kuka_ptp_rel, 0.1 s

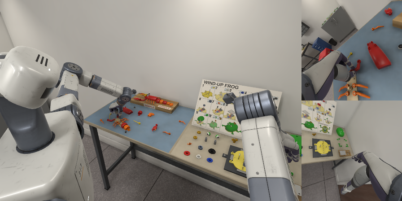R joints 94 32 -68 91 -118 93 -127, 633 -129 289, 0 0 -100, 100 0 0, 96, tips 15 -12 123, 21 106 124, 4 106 125, -13 107 122, -28 104 102. L joints 13 104 -44 102 71 -86 141, 284 658 26, -1 1 -100, 64 -77 -2, 0, tips 15 -37 125, 17 -55 126, 7 -44 67, -10 -41 60, -21 -41 54. Torso joints 602. Base. Camera 228 -386 685, 24 85 -48, 96 -29 -3

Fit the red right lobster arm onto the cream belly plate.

L: PTP_REL {A1 -0.09, A2 -0.17, A3 -0.10, A4 -0.02, A5 -0.16, A6 0.12, A7 0.16}
